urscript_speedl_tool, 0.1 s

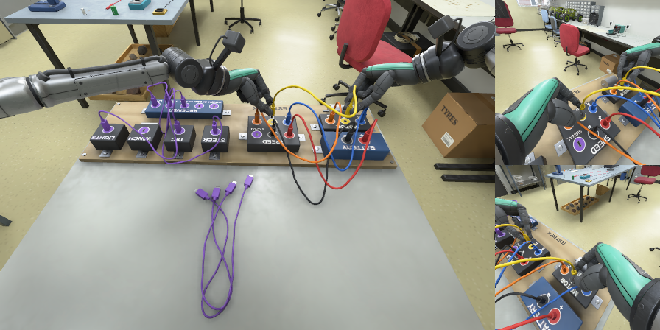R 250 323 446, -52 81 -27, -38 7 92, 0, tips 14 36 125, 16 58 126, 7 45 64, -10 43 56, -22 42 52. L 52 318 438, 64 76 -15, -30 7 -95, 0, tips 15 -36 125, 16 -56 127, 7 -44 64, -10 -43 56, -22 -42 51. Base. Head 0 40. Camera 398, 0 77 64, 100 0 0

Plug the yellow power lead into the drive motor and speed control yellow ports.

speedl(in_tool([-0.007, -0.005, 0.004, -0.07, -0.04, -0.04]), a=5) # right
rq_move(255) # right
set_thumb([0.000, 0.000, 0.000]) # right
set_index([0.000, 0.000, 0.000]) # right
set_middle([0.000, 0.000, 0.000]) # right
set_ring([0.000, 0.000, 0.000]) # right
set_little([0.000, 0.000, 0.000]) # right
speedl(in_tool([-0.007, 0.001, 0.008, 0.00, 0.00, 0.00]), a=5) # left
rq_move(255) # left
set_thumb([0.000, 0.000, 0.000]) # left
set_index([0.000, 0.000, 0.000]) # left
set_middle([0.000, 0.000, 0.000]) # left
set_ring([0.000, 0.000, 0.000]) # left
set_little([0.000, 0.000, 0.000]) # left
set_base([0.000, 0.000, 0.00])
set_head([0.00, 0.00])
